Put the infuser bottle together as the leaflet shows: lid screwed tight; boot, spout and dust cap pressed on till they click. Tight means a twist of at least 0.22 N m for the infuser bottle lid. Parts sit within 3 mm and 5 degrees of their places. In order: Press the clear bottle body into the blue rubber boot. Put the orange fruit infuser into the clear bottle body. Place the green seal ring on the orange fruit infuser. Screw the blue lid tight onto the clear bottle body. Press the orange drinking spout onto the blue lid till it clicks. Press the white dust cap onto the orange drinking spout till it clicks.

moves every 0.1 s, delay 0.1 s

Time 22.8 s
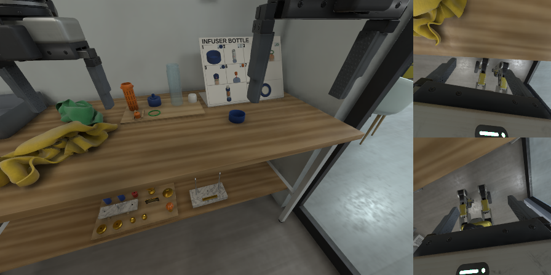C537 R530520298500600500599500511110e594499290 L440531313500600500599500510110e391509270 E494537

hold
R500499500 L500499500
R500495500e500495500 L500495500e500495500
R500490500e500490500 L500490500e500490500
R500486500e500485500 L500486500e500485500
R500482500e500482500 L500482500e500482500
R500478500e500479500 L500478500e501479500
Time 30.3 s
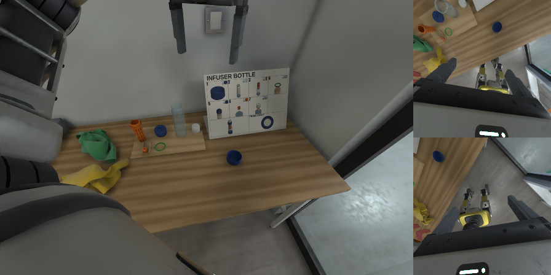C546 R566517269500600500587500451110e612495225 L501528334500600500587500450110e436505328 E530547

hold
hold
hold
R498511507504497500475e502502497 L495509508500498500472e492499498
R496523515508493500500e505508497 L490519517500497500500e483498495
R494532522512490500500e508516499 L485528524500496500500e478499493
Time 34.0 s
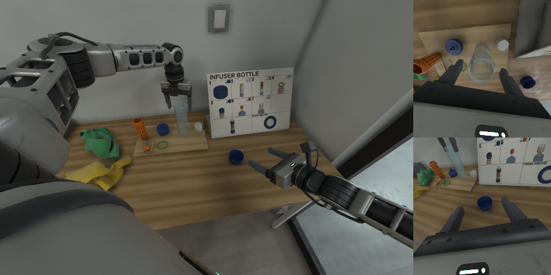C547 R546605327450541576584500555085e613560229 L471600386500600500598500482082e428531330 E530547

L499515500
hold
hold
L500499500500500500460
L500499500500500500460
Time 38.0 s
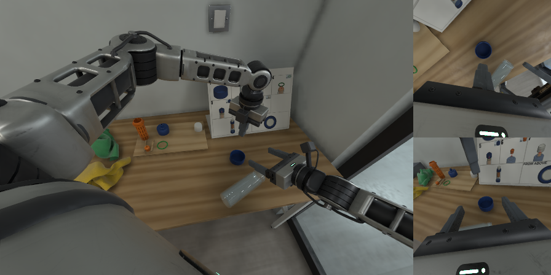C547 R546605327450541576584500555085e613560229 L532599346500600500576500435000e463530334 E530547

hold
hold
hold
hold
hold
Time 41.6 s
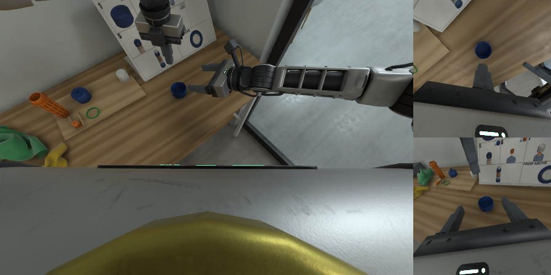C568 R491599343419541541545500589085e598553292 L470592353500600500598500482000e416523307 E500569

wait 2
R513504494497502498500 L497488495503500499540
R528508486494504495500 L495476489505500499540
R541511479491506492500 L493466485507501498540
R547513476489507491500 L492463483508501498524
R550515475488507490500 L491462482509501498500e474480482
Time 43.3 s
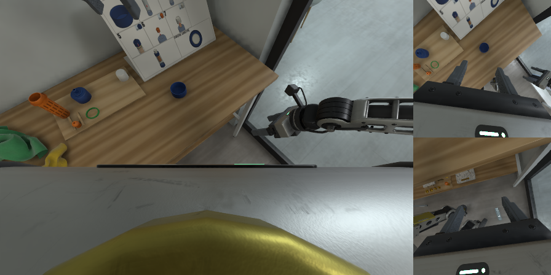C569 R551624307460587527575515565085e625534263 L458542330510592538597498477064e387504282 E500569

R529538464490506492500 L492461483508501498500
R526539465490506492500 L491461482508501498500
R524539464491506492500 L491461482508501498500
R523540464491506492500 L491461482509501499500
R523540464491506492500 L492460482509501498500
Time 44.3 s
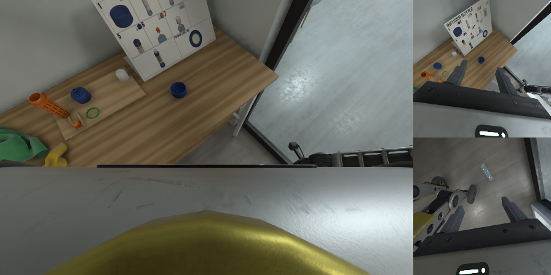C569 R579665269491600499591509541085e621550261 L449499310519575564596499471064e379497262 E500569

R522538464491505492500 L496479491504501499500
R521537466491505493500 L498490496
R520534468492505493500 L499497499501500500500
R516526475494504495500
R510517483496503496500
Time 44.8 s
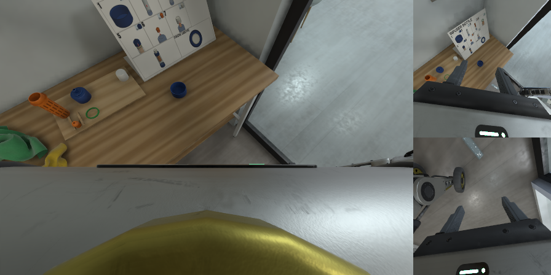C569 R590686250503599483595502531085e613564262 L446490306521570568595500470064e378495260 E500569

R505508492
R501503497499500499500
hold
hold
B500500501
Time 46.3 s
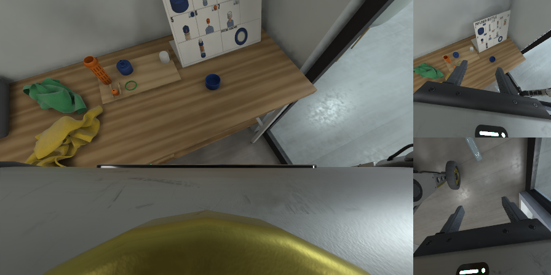C569 R593690246506598479596500528085e611567262 L446489305521570568595500470064e378496259 E500569

B487499569
B488499561
B490500551
B493500539
L501501501 B496500526
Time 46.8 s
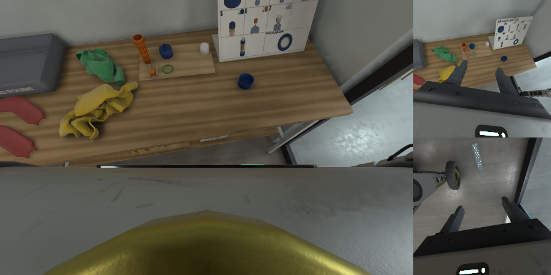C569 R593690246506598479596500528085e610568262 L446489306521570569596500471064e378495260 E500569

R500501500 B498500512
R500501499 L502500501500501500500
hold
hold
hold
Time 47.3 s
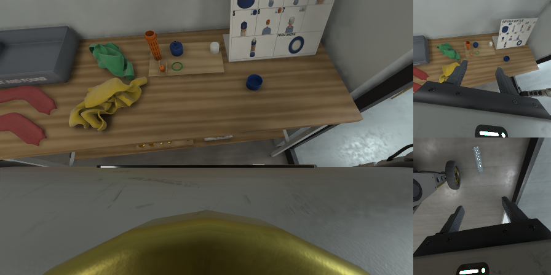C569 R593690245506598479596500528085e610568262 L447489306521570569595500470064e378495260 E500569

R500501500 L500501500
R500504500e500504500 L500504500e500503500
R500508500e500508500 L500508500e500508500
R500513500e501513500 L500512500e500513500
R500517500e501517500 L500517500e500518500
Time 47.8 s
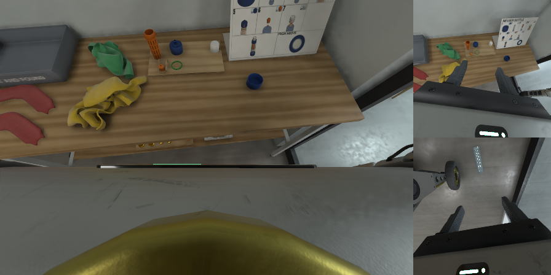C569 R593691245506598479596500528085e610567262 L447490306521570569595500470064e378495260 E500569

R500521500e500521500 L500522500e500521500
R500525500e497524500 L500525500e499524500
R500526500e496525501 L500526500e499524499
R500524500e497524501 L500525500e499523499
R500520501e500520500 L500521500e500520500
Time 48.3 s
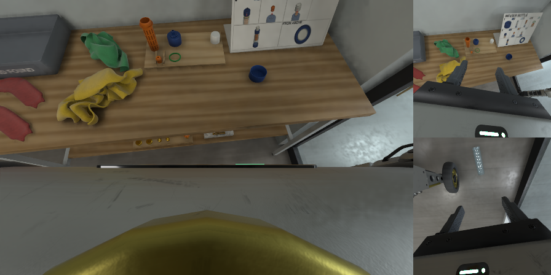C569 R593692245506598479596500528085e609568262 L447491306521570569596500470064e378495259 E500569

R500520500e500520499 L500519500e500519500
R500519500e501520500 L500519500e500519500
R500520500e500521500 L500520500e500521500
R500520501e501520500 L500520500e500520501
R500520500e501520500 L500519500e501520501
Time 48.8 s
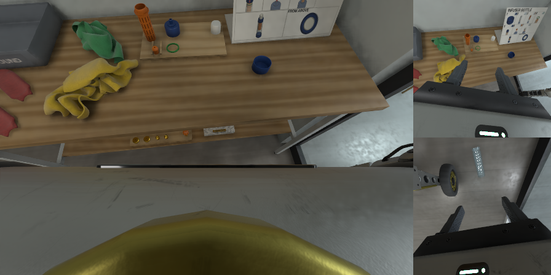C569 R593692245507598479596500528085e609568262 L446491306521570569595500470064e378495259 E500569

R500521500e501521500 L500521500e500521500
R500522500e500522500 L500522500e500522500
R500522500e499522500 L500523500e500522500
R500521500e500521500 L500521500e500521500
R500521500e500521500 L500521500e500521500
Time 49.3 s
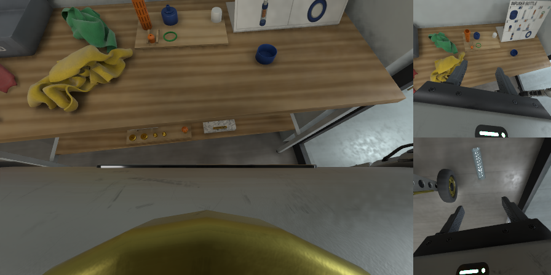C569 R593692246506598479596500528085e609568262 L447491306521570569595500470064e378495259 E500569

R500521500e500521500 L500521500e500521500
R500521500e500521500 L500521500e500521500
R500520500e501521500 L500520500e500521500
R500521500e501521500 L500521500e500521500
R500521500e501521500 L500521500e500521500
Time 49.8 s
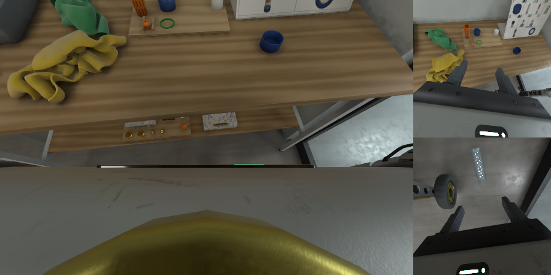C569 R593692246506598479596500528085e609568262 L447491306521570569595500470064e378495259 E500569

R500522500e500522500 L500522500e500522500
R500521500e500522500 L500522500e500522500
R500520500e501520500 L500520500e500521501
R500517500e503518499 L500517500e501519501
R500513500e504514499 L500513500e502515501
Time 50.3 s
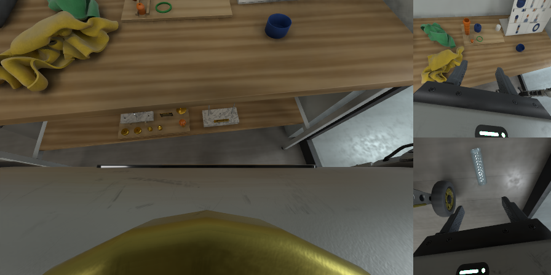C569 R593691245506598479596500528085e609568262 L446491306521570569595500470064e378495259 E500569

R500508500e502509500 L500508500e501509501
hold
R501501500
hold
hold
hold
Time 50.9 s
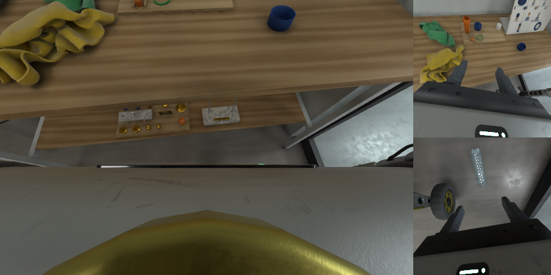C569 R593690246506598479596500528085e610568262 L447489306521570569595500470064e378495260 E500569

R500502500 L500502500
R500506500e500506500 L500506500e500505500
R500511499e501511499 L500511500e500511500
R499515500e501516499 L500515500e500516500
R500519500e500519500 L500519500e500519500
R500524500e497523501 L500524500e499522499
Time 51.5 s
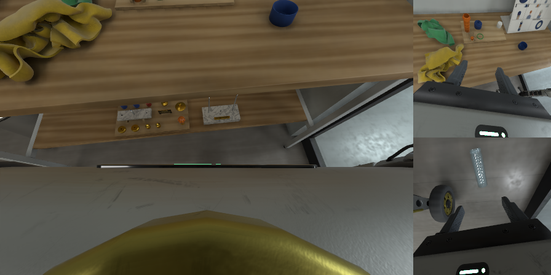C569 R593691245506598479596500528085e610568261 L447490306521570569596500470064e378496260 E500569

R500526500e496525501 L500525500e498523499
R500523500e498522500 L500523500e499522499
R500520500e500520500 L500521500e500521500
R500520500e501520500 L500520500e500520500
R500521500e500521500 L500521500e500521500
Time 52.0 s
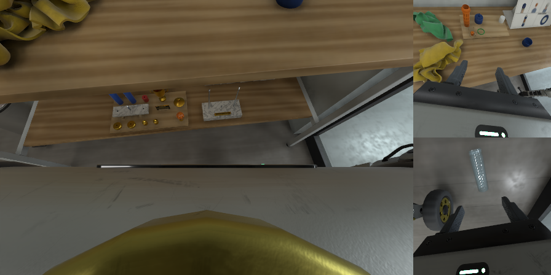C569 R593692245506598479596500528085e609569262 L447491306521570569596500470064e378497259 E500569

R500522500e500521500 L500522500e500521500
R500520500e501520500 L500521500e500521500
R500521500e501521500 L500521500e500521500
R500522501e500522500 L500521500e500521500
R500523500e499522500 L500522500e500522500
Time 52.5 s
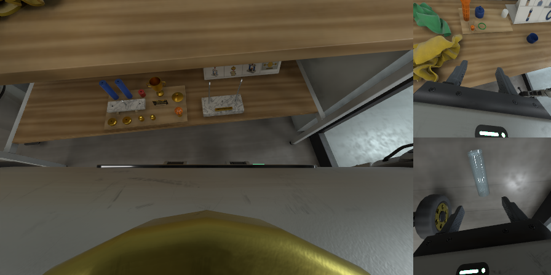C569 R593692245506598479596500528085e609569262 L447491306521570569596500470064e378496259 E500569

R500520500e500520500 L500521500e500521501
R500520500e500520500 L500521500e500520500
R500519501e501519500 L500519500e500519500
R500520500e501520500 L500519500e500520500
R500521500e501521500 L500520500e500521500
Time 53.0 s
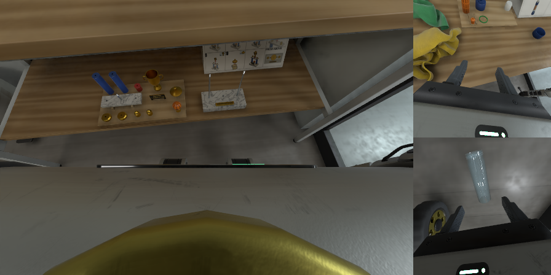C569 R593692245506598479596500528085e609569262 L446491306521570569596500470064e378496259 E500569

R500522500e500522500 L500523500e500522500
R500521500e500521500 L500522500e500521501
R500520500e500520500 L500520500e500520501
R500520500e500520500 L500519500e500520500
R500518500e502518500 L500518500e501519500
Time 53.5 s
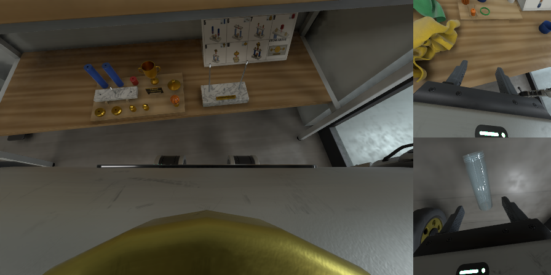C569 R593692246506598479596500528085e609569262 L446491306521570569596500470064e378496259 E500569

R500514500e505515499 L500514500e502516501
R500508500e504509499 L500508500e502510501
R500503500 L500503500
hold
hold
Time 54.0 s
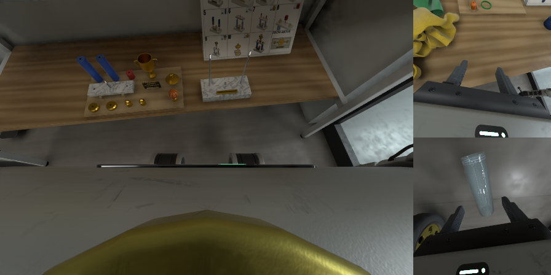C569 R593690246506598479596500528085e611567261 L446489306521570569595500470064e379495260 E500569

hold
R500503500
R500511500
R500520500e488516496
R500525500
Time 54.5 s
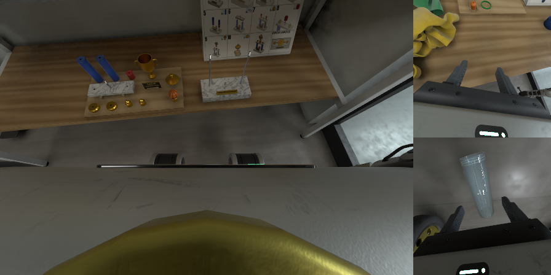C569 R593693245506598479596500528085e609569262 L446489306521570569595500470064e378495260 E500569

R501525499500501500500
R501525500
R501525501e475521499
R500523501e475520495
R500520500e477518491
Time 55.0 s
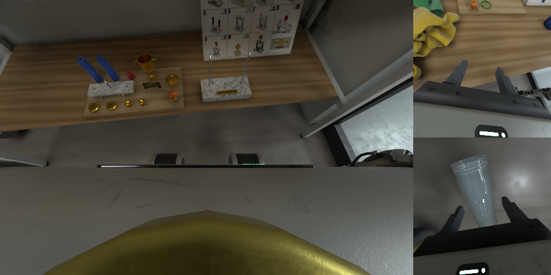C569 R593706245506598479596500527085e598580261 L446489306521570569595500470064e378495260 E500569

R500513500
R500505501
hold
R500500500500501500500
hold
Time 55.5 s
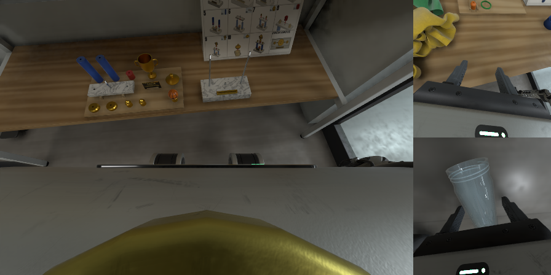C569 R593711246506598479596500528085e592585258 L447489306521570569595500470064e378495260 E500569

R500500500500500500460
R500500500500500500460
R500500500500500500460
R500500500500500500490
R500500500500500500490
R500500500500500500490
hold
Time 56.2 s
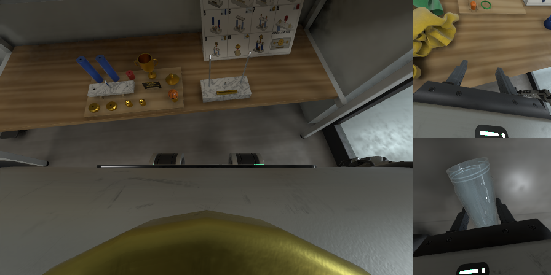C569 R593711246506598479596500527056e592585258 L446489306521570569595500470064e378495260 E500569

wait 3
R500499500
R500497500e500497500 L500497500
R500494500e500494500 L500494500e500493500
R500490500e499490500 L500490499e500490500
R500487500e500487500 L500487500e500487500
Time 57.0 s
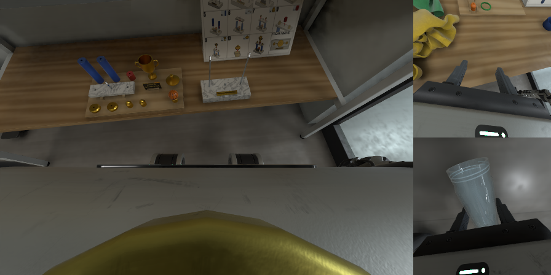C569 R593711246506598479596500527056e592585258 L446489306521570569596500470064e378496260 E500569

R500483500e500483500 L500484500e500484500
R500480499e500480500 L500481500e500481500
R500477500e501477501 L500478500e500478500
R500475500e504475502 L500476500e501477501
R500473500e507473504 L500473500e502476502
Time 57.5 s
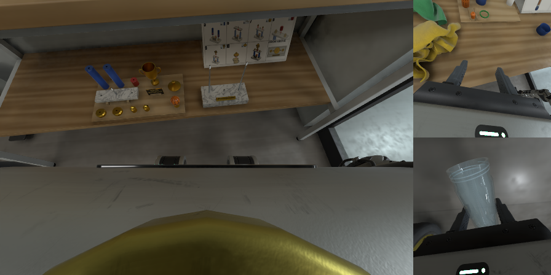C569 R593710246506598479596500527056e592586258 L446489306521570569595500470064e379496260 E500569

R500475500e504476503 L500476500e501477501
R500477500e501478501 L500478500e500478500
R499479500e499479499 L500480500e500479499
R500479500e499479499 L500479500e500479500
R500478499e501478501 L500478500e500478500
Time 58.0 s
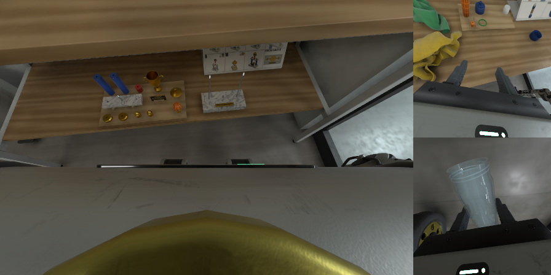C569 R593709246506598479596500527056e594585259 L447488306521570569595500470064e379496260 E500569

R500479499e501479501 L500479500e500479500
R500480500e500480500 L500480500e500480500
R500479500e500479500 L500479500e500479500
R500479500e499479500 L500479500e500479500
R500478500e500478500 L500479500e500479500
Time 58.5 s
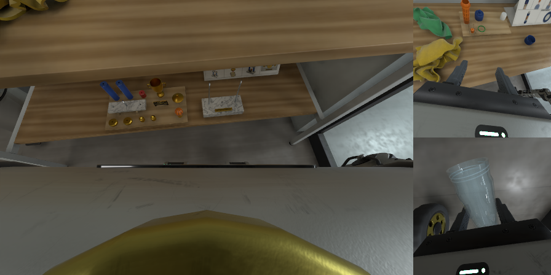C569 R593709245506598479596500527056e594584260 L447487306521570569595500470064e379496260 E500569

R500479500e500479500 L500479500e500479500
R500480500e500480500 L500480500e500480500
R500480500e500480500 L500480500e500480500
R500479500e500480500 L500480500e500480500
R500479500e499479500 L500480500e500480500
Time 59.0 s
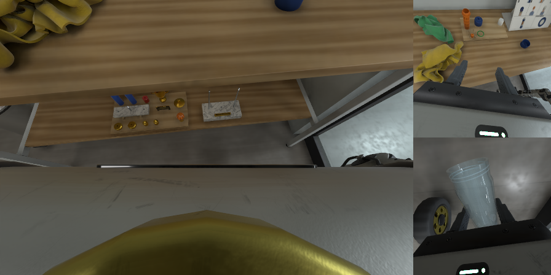C569 R593709246506598479596500527056e594584260 L447488306521570569595500470064e379496260 E500569

R500478500e500478500 L500479500e500479500
R499479500e500479500 L500478500e500478499
R500479500e500479500 L500479500e500479499
R500480500e499480499 L500480500e500480500
R500478500e500478500 L500479500e500479500
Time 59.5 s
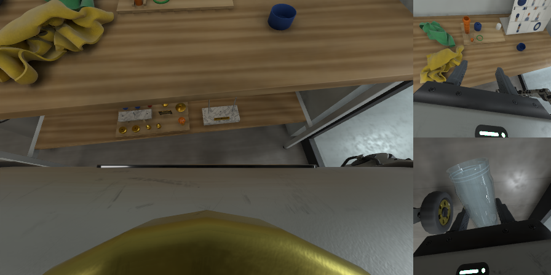C569 R593709246506598479596500527056e594585260 L447488306521570569595500470064e379496260 E500569

R500477500e501477501 L500477500e500478500
R500478500e500478500 L500478500e500479500
R500479500e500479500 L500479500e500479500
R500480500e499480499 L500480500e500480499
R500480500e499480500 L500480500e500480500
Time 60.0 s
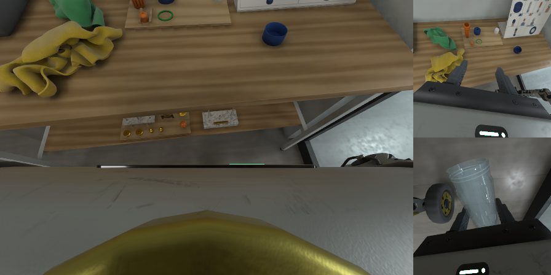C569 R593709246506598479596500527056e594584259 L447488306521570569595500470064e379496260 E500569

R500479500e500479500 L500480500e500480500
R500479500e500479500 L499479500e500479500
R500478500e501478500 L500478500e500479500
R500478500e501478501 L500478500e500478500
R500478500e501478501 L500479500e500479500
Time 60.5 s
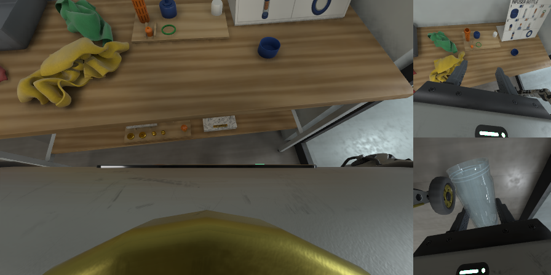C569 R593709246506598479596500527056e594585259 L447488306521570569595500470064e379496260 E500569

R500480500e499480500 L500480500e500480500
R500480500e499480500 L500480500e500480500
R500479500e500479500 L500479500e500479500
R500479500e500479500 L500479500e500479500
R500481500e499480499 L500481500e499480499
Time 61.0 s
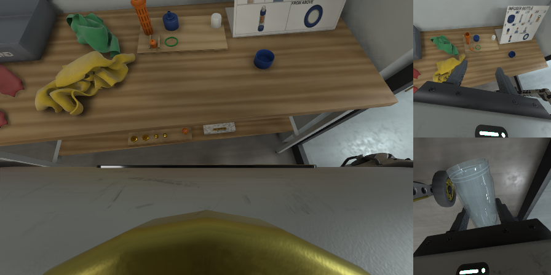C569 R593709246506598479596500527056e594585260 L447488306521570569595500470064e379496260 E500569

R500483499e496483497 L500484500e499482499
R500486500e494486496 L500487500e498484499
R500490500e496490497 L500490500e499488499
R500494501e498494499 L500494500e500493499
R500497500 L500496500
